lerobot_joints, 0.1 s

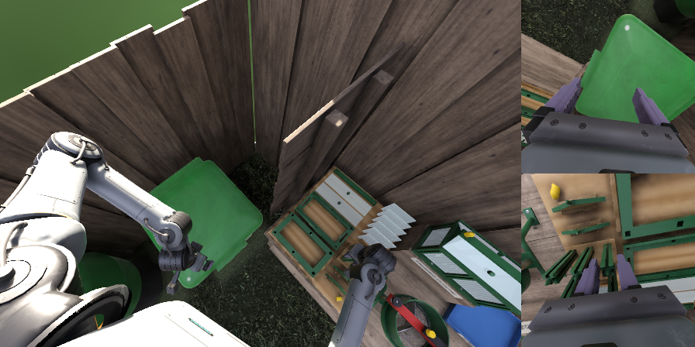R joints -4 -2 7 88 12 -83 -1, 394 -299 132, 0 -1 -100, 32 95 -1, 34. L joints 51 57 -120 136 -49 -58 152, 110 230 235, 0 0 -100, 0 100 0, 94. Torso joints 759. Base. Camera 211 28 1019, 35 19 -92, 48 -88 0
{"right_j1.pos": -4.4, "right_j2.pos": -1.6, "right_j3.pos": 6.9, "right_j4.pos": 88.2, "right_j5.pos": 12.2, "right_j6.pos": -83.5, "right_j7.pos": -0.6, "right_grip.pos": 36, "left_j1.pos": 51.2, "left_j2.pos": 57.1, "left_j3.pos": -120.5, "left_j4.pos": 135.7, "left_j5.pos": -49.2, "left_j6.pos": -57.7, "left_j7.pos": 152.0, "left_grip.pos": 100, "t1.pos": 759.4, "forward.pos": 0.0, "left.pos": 0.0, "turn_left.pos": 0.0}

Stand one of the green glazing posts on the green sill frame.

{"right_j1.pos": -4.4, "right_j2.pos": -1.6, "right_j3.pos": 6.9, "right_j4.pos": 88.3, "right_j5.pos": 12.2, "right_j6.pos": -83.5, "right_j7.pos": -0.6, "right_grip.pos": 0, "left_j1.pos": 51.1, "left_j2.pos": 57.1, "left_j3.pos": -120.5, "left_j4.pos": 135.7, "left_j5.pos": -49.2, "left_j6.pos": -57.7, "left_j7.pos": 152.0, "left_grip.pos": 100, "t1.pos": 759.4, "forward.pos": -0.1, "left.pos": -0.2, "turn_left.pos": 0.0}
